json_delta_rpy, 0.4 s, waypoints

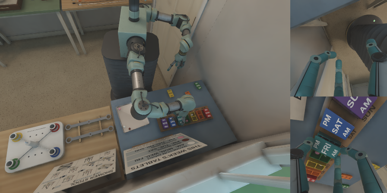R 367 -498 61, 9 8 -99, -27 96 5, 54, tips 0 -76 146, 14 4 146, -13 4 146. L 391 -79 99, 0 0 -100, -88 -47 0, 61, tips 0 85 146, 13 -8 146, -14 -7 146. Base. Camera 53 -836 959, 7 47 -88, 100 0 7

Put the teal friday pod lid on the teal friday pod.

{"right": {"position": {"x": -0.5, "y": 0.0, "z": -6.1}, "rotation": {"roll": -0.1, "pitch": 0.1, "yaw": 0.1}, "grip": 0.27, "thumb": {"thumb_x": 0.0, "thumb_y": 22.1, "thumb_z": 4.0}, "index": {"index_x": -2.5, "index_y": -12.8, "index_z": -4.7}, "middle": {"middle_x": 2.1, "middle_y": -11.8, "middle_z": -4.2}}, "left": {"position": {"x": 0.1, "y": -0.2, "z": -0.1}, "thumb": {"thumb_x": 0.0, "thumb_y": 0.1, "thumb_z": 0.0}, "index": {"index_x": 0.0, "index_y": 0.4, "index_z": 0.0}, "middle": {"middle_x": -0.1, "middle_y": 0.1, "middle_z": 0.1}}}
